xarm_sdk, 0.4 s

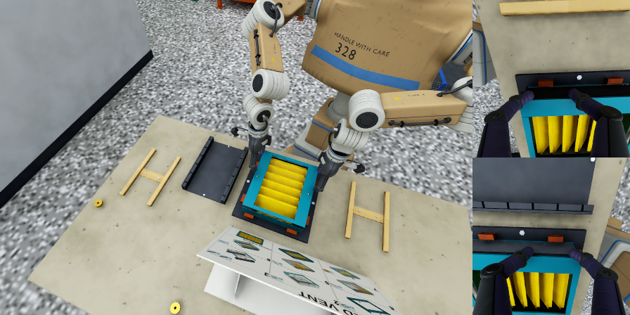R 489 -128 65, -1 8 -100, -97 -26 -1, 55, tips 0 -36 146, 0 36 146. L 435 72 64, 3 -6 -100, 96 28 1, 55, tips 0 36 146, 0 -35 146. Base. Camera 894 86 740, -45 -35 -82, -60 80 -1
right.set_servo_cartesian([489.0, -128.3, 65.1, -179.5, 4.6, -74.8])
right.set_gripper_position(372)
right.move_thumb(0.0, -36.2, 146.1)
right.move_index(0.0, 35.6, 146.2)
left.set_servo_cartesian([434.9, 71.9, 63.8, 179.5, 3.4, 106.0])
left.set_gripper_position(370)
left.move_thumb(0.0, 36.1, 145.8)
left.move_index(0.0, -35.4, 145.9)
base.move(0.0, 0.0, 0.0)

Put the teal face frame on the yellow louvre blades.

right.set_servo_cartesian([485.7, -117.8, 55.5, -178.8, 6.1, -74.3])
right.set_gripper_position(374)
right.move_thumb(0.0, -35.3, 146.2)
right.move_index(0.0, 37.3, 146.7)
left.set_servo_cartesian([436.1, 60.9, 59.2, 178.9, 4.1, 105.9])
left.set_gripper_position(365)
left.move_thumb(0.0, 35.8, 145.8)
left.move_index(0.0, -35.2, 146.9)
